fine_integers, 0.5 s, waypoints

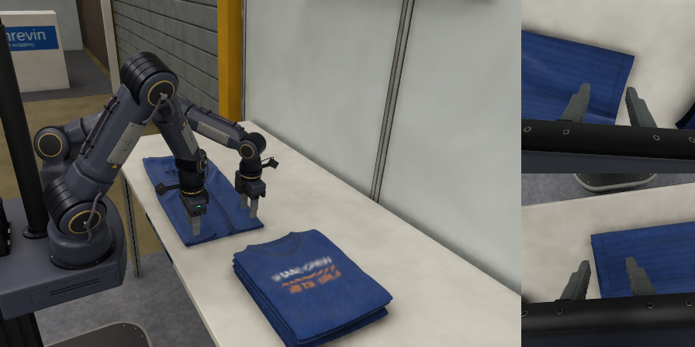R 365 -121 57, 1 7 -100, 4 100 7, 47. L 551 -119 63, 0 7 -100, 5 -100 -7, 46. Base. Camera 39 -1096 733, 44 78 -44, 88 -48 3
36508,-12076,5683,553,31345,1061,4657,55058,-11909,6307,-30714,-792,-43,4646,0,0,0

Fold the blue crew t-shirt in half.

36574,-12084,1632,551,31362,1079,4657,55056,-12765,1591,-30713,549,-70,4646,7,-2,1
